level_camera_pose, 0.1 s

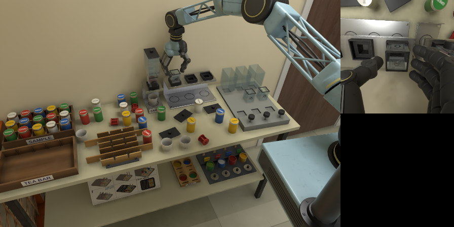R 34 756 1203, 0 100 0, -95 0 -30, 56, tips 0 -41 176, 30 38 178, 0 38 178, -30 38 178. Base. Camera 962, 1 66 75, 100 -1 0
R509689551500600500405500470056t500500500i500500500m500500500r500500500 B500500500

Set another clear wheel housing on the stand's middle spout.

R514683550500600500405500470056m500501500
